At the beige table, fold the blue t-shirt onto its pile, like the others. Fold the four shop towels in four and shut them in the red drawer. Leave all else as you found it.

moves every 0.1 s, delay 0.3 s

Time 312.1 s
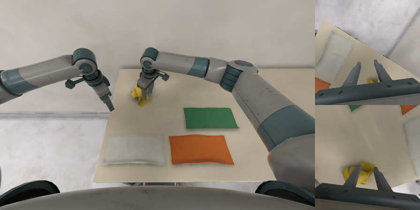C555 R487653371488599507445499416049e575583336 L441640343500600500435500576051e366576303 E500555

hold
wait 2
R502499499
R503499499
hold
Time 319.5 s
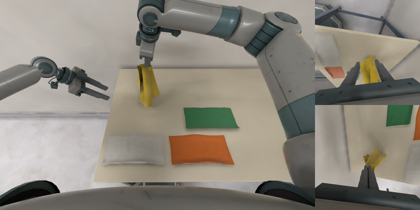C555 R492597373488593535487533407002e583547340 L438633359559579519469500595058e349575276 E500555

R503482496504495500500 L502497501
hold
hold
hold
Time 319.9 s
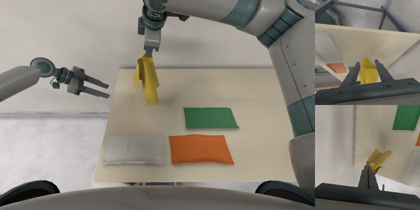C554 R493584371484590541498541409002e587540339 L438632361567572519473500596058e349577276 E500555

hold
hold
L501499499
L502499499
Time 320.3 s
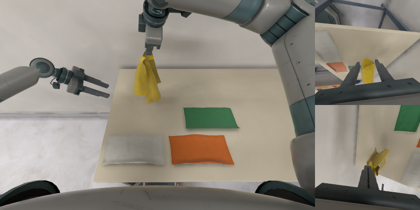C554 R494581371483589542500543410002e588539338 L439632361568571519473500596058e349578275 E500555

L503499499
hold
hold
hold
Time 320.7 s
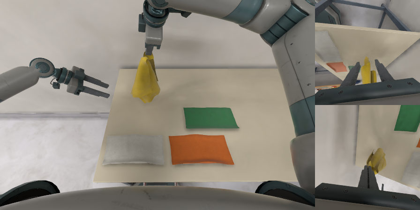C555 R494581371483589542500543410002e588539338 L439632361568571519473500596058e349578275 E500555

L501499499
hold
hold
hold
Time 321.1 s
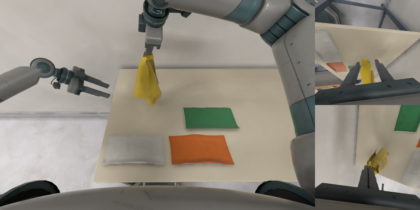C555 R494581371483589542500543410002e588539338 L439632361568571519473500596058e349578276 E500555

hold
hold
hold
hold
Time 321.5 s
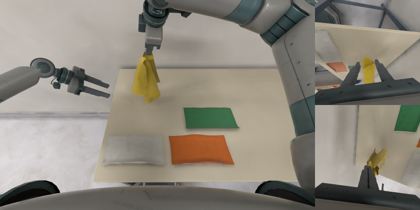C555 R494581371483589542500543410002e588539338 L439632361568571519473500596058e349578276 E500555

hold
hold
hold
hold
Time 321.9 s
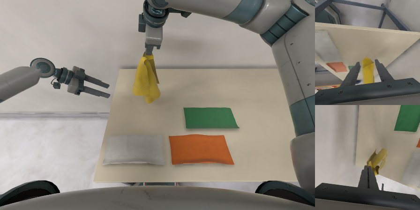C555 R494581371483589542500543410002e588539338 L439632361568571519473500596058e349578276 E500555

hold
hold
hold
hold
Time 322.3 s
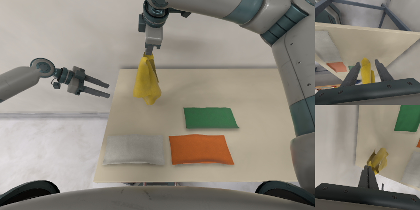C555 R494581371483589542500543410002e588539338 L439632361568571519473500596058e349578276 E500555

hold
hold
hold
hold
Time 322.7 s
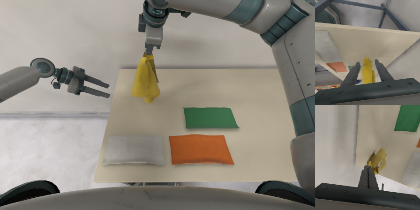C555 R494581371483589542500543410002e588539338 L439632361568571519473500596058e349578276 E500555

hold
hold
hold
hold
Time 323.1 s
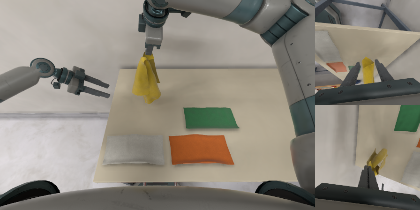C555 R494581371483589542500543410002e588539338 L439632361568571519473500596058e349578276 E500555

hold
hold
hold
hold
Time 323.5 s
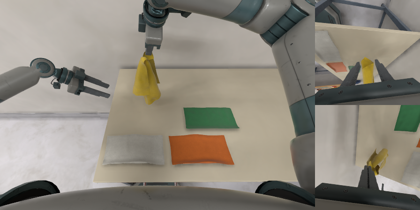C555 R494581371483589542500543410002e588539338 L439632361568571519473500596058e349578276 E500555

hold
hold
hold
hold
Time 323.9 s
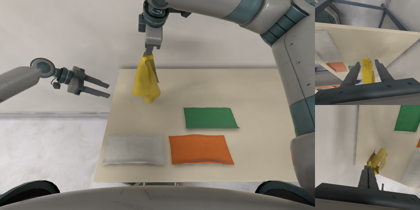C555 R494581371483589542500543410002e588539338 L439632361568571519473500596058e349578276 E500555

hold
hold
hold
hold
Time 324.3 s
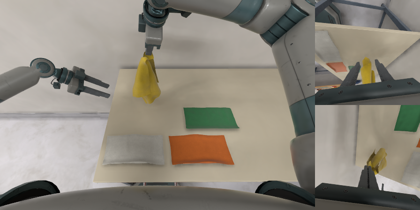C555 R494581371483589542500543410002e588539338 L439632361568571519473500596058e349578276 E500555

hold
hold
hold
hold
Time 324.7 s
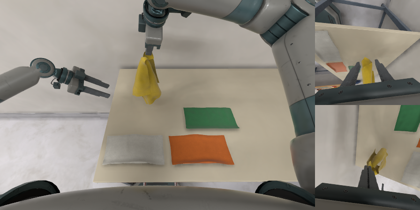C555 R494581371483589542500543410002e588539338 L439632361568571519473500596058e349578276 E500555

hold
hold
hold
hold
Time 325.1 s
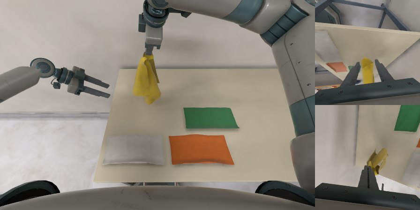C555 R494581371483589542500543410002e588539338 L439632361568571519473500596058e349578276 E500555

hold
hold
hold
hold
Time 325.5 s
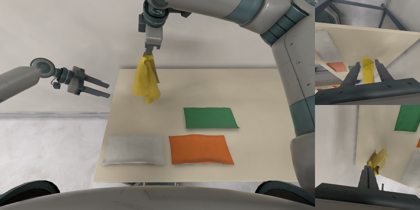C555 R494581371483589542500543410002e588539338 L439632361568571519473500596058e349578276 E500555

hold
hold
hold
hold
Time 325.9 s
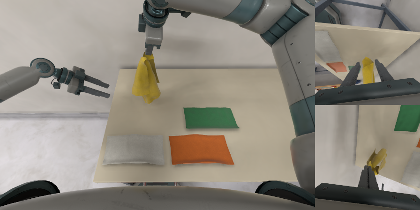C555 R494581371483589542500543410002e588539338 L439632361568571519473500596058e349578276 E500555

hold
hold
hold
hold
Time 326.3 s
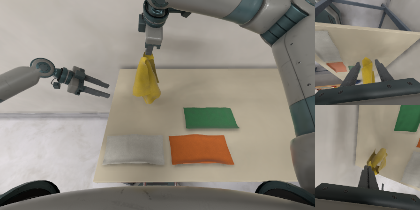C555 R494581371483589542500543410002e588539338 L439632361568571519473500596058e349578276 E500555

hold
R501499500499502500500 L502499499500499499500
R502499501499503501500
R502498503498506502500 L504499498501497498500
R503497505498509503500 L505498497501495497500
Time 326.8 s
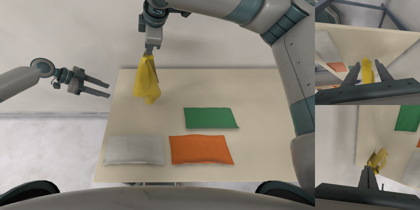C555 R494581371483589542500543410002e588539338 L439632361568571519473500596058e349578276 E500555

R503497508497512504500 L507499497502492495500
R503496509496515505500 L508498497502491494500
R503496511496516505500 L510499497503490494500
R503496511496517505500 L510499497503489494497
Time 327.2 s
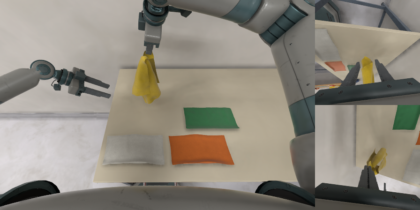C555 R494581372484590541493541409002e588539338 L440632361569569521470500595058e349578274 E500555

R503496511497517505500 L511499497503489494500
R503497511497517505500 L512499498503489494500
R503497511498517506500 L512499498503489494500
R503497510498517506500 L512499498503489494500
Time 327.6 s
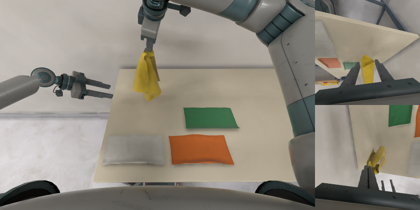C555 R494580376486591540476536410002e586539339 L442632360570564531460500592058e347578270 E500555

R503496510498518506500 L512499498503489495500
R503496510498517505500 L513498498503489495500e499500497
R503496510498517505500 L514499498503489495500e501505498
R503497509499517505500 L515498498504489495497e502508498
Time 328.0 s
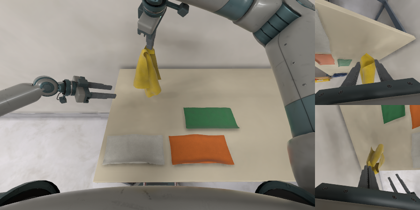C554 R495580379488591539458531415002e584540339 L446632360570558541449500586055e346578267 E500555

R502497509499517505500 L516499497504489495500
R502497508500518505500 L517497498504489495500
R502497508500517505500 L517498498504488496500
R502497508500518505500e493499501 L516498499504488496500e511534494
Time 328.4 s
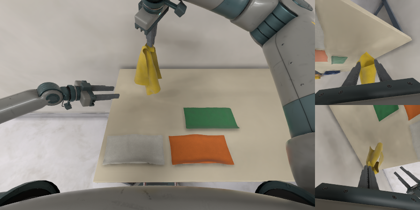C554 R496579383490591539442527423002e583540340 L449632360567554551440500580052e346579266 E500555

R502497509501517505500e493498501 L516498500504487496500
R502497508501517505500 L515497501505487496497
R502497508501517505500 L516498502505487496500
R501497508501517505500 L516498502505487496500
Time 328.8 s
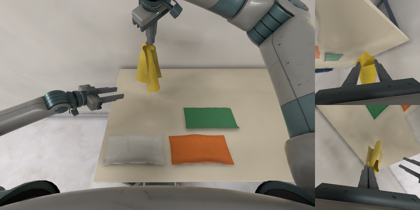C554 R496579386493591540427523435002e580540340 L454632360563549561431500572052e348587264 E500555

R501498508502518505500 L517498503505487497500
R501498508502518505500 L518498503505487497500
R502498507502518505500 L519498504505486497500
R502497507502517505500 L519499504505486497500
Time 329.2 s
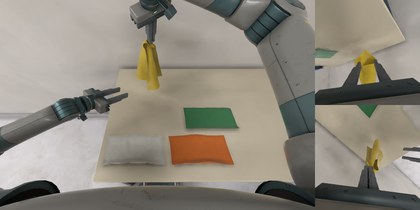C554 R496578389496591542416520450002e578540340 L459632360556543570422500562049e353601261 E500555

R502497507503517504500 L520499504505486497500
R502497506503517504500 L520499504505486497500
R501498506503518504500 L521498504505486497500
R501498506503518504500e487497501 L521498505505486498497
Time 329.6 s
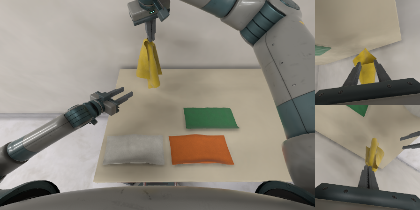C554 R496578391499590544407516467002e576540341 L464632362547538580414500551049e363617259 E500555

R501498506503518504500e489491500 L522499505505486498500
R501498506504518503500e489485499 L522499505505486498500
R501498505504516503500e490486499 L521499505505487498500
R501498504504514503500 L519499504504488498500
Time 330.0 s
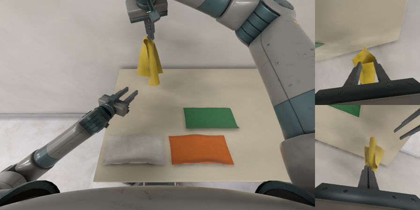C554 R496578394504589546402513485002e573540341 L470632364536533587408500538046e378632257 E500555

R502498503503511502500 L515499503504491499500
R502498502502508502500 L511499502503493499500
R501499501501505501500 L507499501
hold
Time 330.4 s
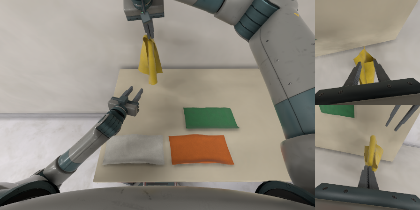C554 R496577396510587549401510502002e570536341 L476632366525528593403500526046e396644255 E500555

hold
hold
hold
hold
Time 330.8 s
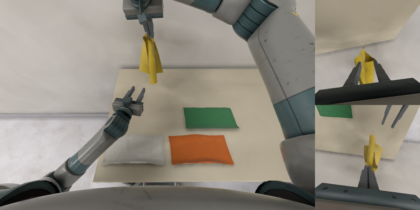C554 R496577396511587549401509508002e568536341 L478632366520526594402501521046e404648254 E500555

hold
hold
hold
hold
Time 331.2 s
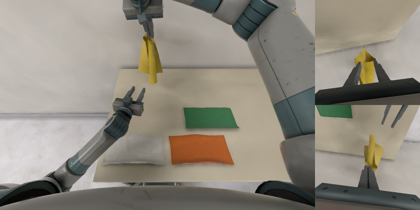C554 R496577396512586549401509508002e568536341 L478632366520526595402501521046e404649254 E500555

hold
hold
hold
hold
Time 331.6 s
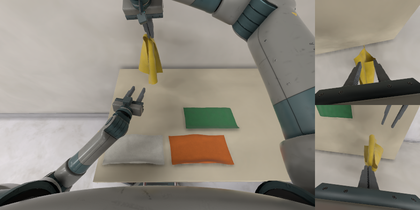C554 R496577396512586549401509508002e568536341 L478632366520526594402501521046e404649254 E500555

hold
hold
hold
hold
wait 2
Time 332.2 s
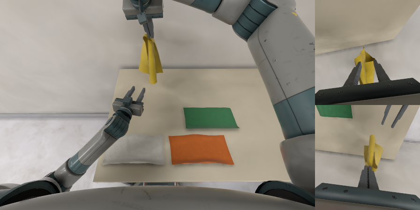C554 R496577396512586549401509508002e568536341 L478632366520526594402501521046e404649254 E500555

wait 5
R501499498
R501499497498500499500
R502499497496500498500
R502499496494500498500e493491499
R502499496492500497500e491487498
R503500495491499497500e490484498
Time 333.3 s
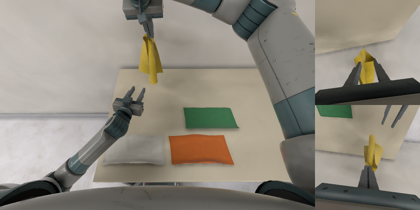C554 R496577396512587549401509508002e568536341 L478632366520526594402501521046e404649254 E500555

R503499495490499496500e487486498
R503500494490499496500e486486498
R503499494489499496500e484487498
R503499494489499496500e485487497
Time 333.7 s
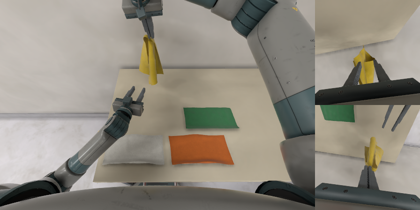C554 R496577395514590542401513507002e566532340 L478632366520526595402501521046e404649254 E500555

R503500494489499496500e484489497
R503500495490499496500e483490497
R503500495490499496500e482490497
R503499495490499496500e481492497
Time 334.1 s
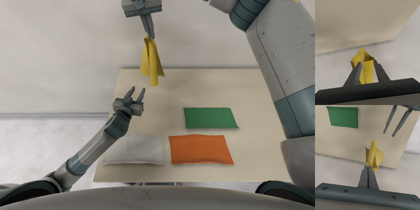C554 R497578394518593532402518504002e562528339 L478632366520526595402501521046e404649254 E500555

R503499494489499496500e479493497
R503499494489499496500e478494497
R503500494490499496500e480494496
R502500495492499497500e481495497
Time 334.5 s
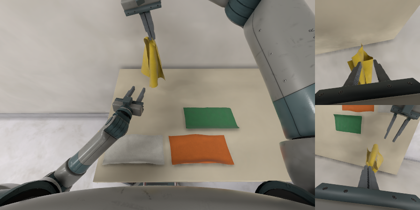C554 R497578393522595521402522501002e557525338 L478632366520526595402501521046e404649254 E500555

R502499496494499497500e483495497
R502498497495499498500e485495497
L501498499
R502499498
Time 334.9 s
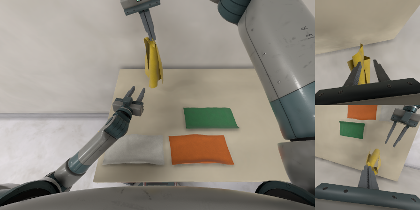C554 R498578392526596511404526497002e552522337 L478632366520526595402501521046e404649253 E500555

hold
hold
hold
hold
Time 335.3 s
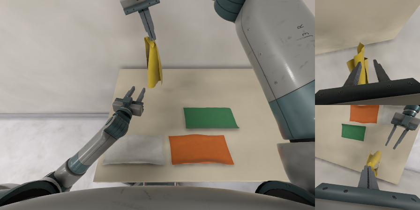C554 R498578391527596507404528495002e549521337 L479632366520526595402501521046e404649254 E500555

hold
hold
hold
hold
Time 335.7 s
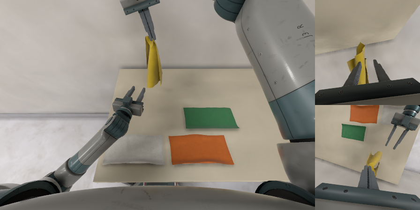C554 R498578391527596507404528495002e549521337 L478632366520526594402501521046e404648254 E500555

hold
hold
hold
hold
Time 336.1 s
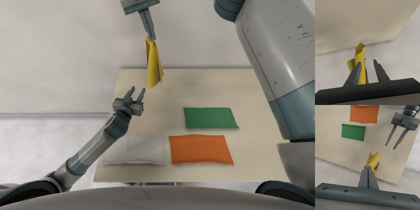C554 R498578391527596507404528495002e549521337 L478632366520526594402501521046e404648254 E500555

hold
hold
hold
hold
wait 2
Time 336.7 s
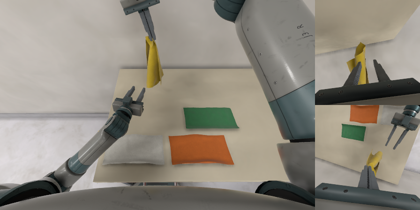C554 R498578391527596507404528495002e549521337 L478632366520526594402501521046e404648254 E500555

hold
hold
hold
hold
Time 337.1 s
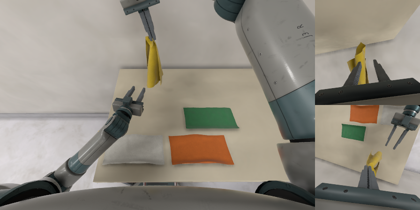C554 R498578391527596507404528495002e549521337 L478632366520526594402501521046e404648254 E500555

hold
hold
hold
R501496498e497498500 L501496499e499495504
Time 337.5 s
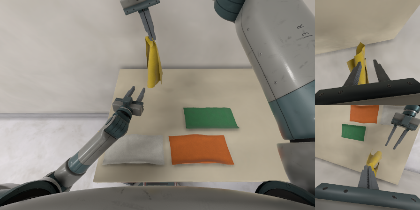C554 R498578391527596507404528495002e549521337 L478632366520526594402501521046e404648254 E500555

R501489498e497491500 L501489499e499488504
R501479498e497482500 L501479499e499480505
R502470498e496475499 L501470499e500474506
R502466498e496472499 L501466499e501472506
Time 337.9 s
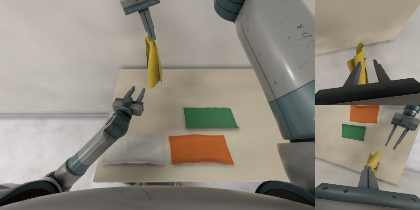C554 R498578391527596507404528495002e549521337 L478632366520526594402501521046e404648254 E500555

R502467499e496472500 L501467499e501471505
R501469499e496473500 L501469499e501471503
R501472499e497474500 L501472499e500471501
R501478499e498477501 L501478499e500472498
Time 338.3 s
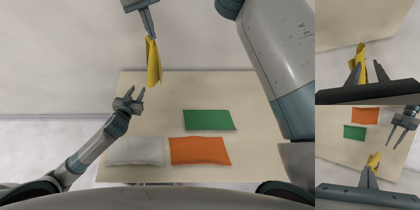C554 R498577391527596507404528495002e549521336 L479630366520526595402501521046e404649255 E500555

hold
R502493498
hold
hold
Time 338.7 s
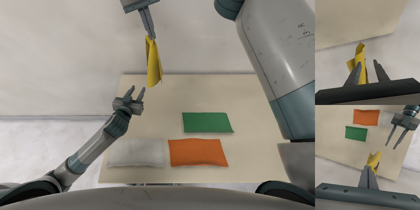C554 R498577391527596507404528495002e548521336 L479631366520526594402501521046e404649255 E500555

hold
L506498498500499501500
L513498497501498501500
L523499496502497500500
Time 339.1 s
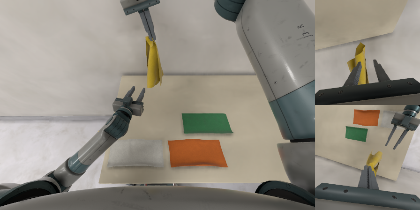C554 R498578391527596507404528495002e549521336 L479632366520526594402501521046e404648254 E500555

L532500496502497500497
L538500496502496500500
L540499496502496500500e551513500
L540497497502495500500e552511501
